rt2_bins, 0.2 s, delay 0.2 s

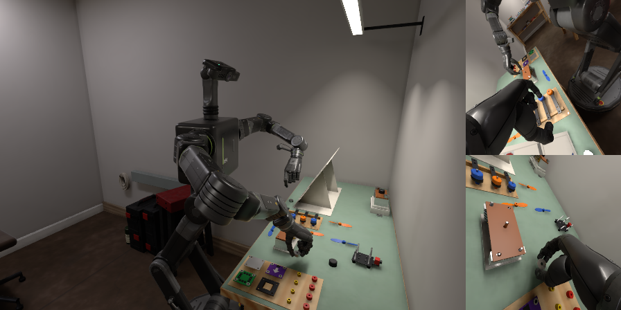R 383 -131 894, 0 0 -100, 82 57 0, 18, tips 15 30 124, 24 62 126, 6 63 126, -10 40 60, -21 40 54. L 291 276 994, 0 0 -100, 14 99 0, 38, tips 15 -11 114, 15 -83 115, 6 -44 74, -10 -41 66, -22 -39 59. Base. Camera 437 -945 1463, -34 91 -25, 94 35 0

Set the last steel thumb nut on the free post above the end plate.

0 129 131 138 127 128 148 248 128 127 129 128 128 128 128 128 128 128 129 127 128 128 128 128 128 127 128 128 128 155 128 128 128 128 128 128 128 128 128 128 128 128 128 128 128 128 128 128
